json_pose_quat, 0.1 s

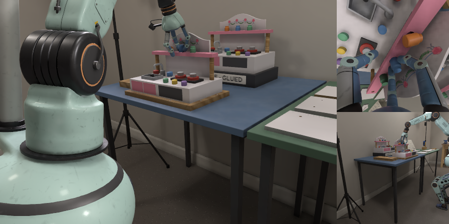R 567 278 955, 32 1 -95, 95 -1 32, 41, tips 0 -45 147, 15 11 147, -19 7 149. Base. Camera -242 -501 1060, 64 70 -32, 72 -69 -7
{"arm": {"position": [0.567, 0.278, 0.955], "rotation": [0.110, 0.701, 0.695, 0.116], "gripper": 0.041, "thumb": [0.000, -0.045, 0.147], "index": [0.015, 0.011, 0.147], "middle": [-0.019, 0.007, 0.149]}, "base": [0.000, 0.000, 0.000]}

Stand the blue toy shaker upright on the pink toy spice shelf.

{"arm": {"position": [0.567, 0.278, 0.954], "rotation": [0.115, 0.700, 0.696, 0.112], "gripper": 0.026, "index": [0.005, 0.009, 0.143], "middle": [-0.011, 0.006, 0.146]}}
